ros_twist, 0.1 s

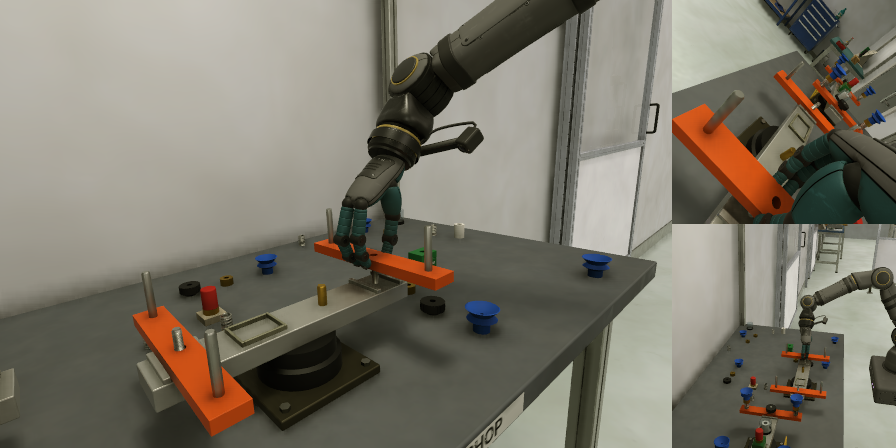R 468 119 103, 0 -1 -100, 1 100 -1, 25, tips 13 19 105, 17 56 105, 3 57 105. Base. Camera 159 423 247, 76 -61 -23, -64 -77 -6

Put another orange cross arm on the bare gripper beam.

twist: {linear: {x: 0.000, y: 0.000, z: 0.000}, angular: {x: 0.00, y: 0.00, z: 0.00}}
gripper: {position: 0.010}
thumb: {thumb_x: 0.000, thumb_y: 0.000, thumb_z: 0.000}
index: {index_x: 0.000, index_y: 0.000, index_z: 0.000}
middle: {middle_x: 0.000, middle_y: 0.000, middle_z: 0.000}
cmd_vel: {linear: {x: 0.000, y: 0.000}, angular: {z: 0.00}}
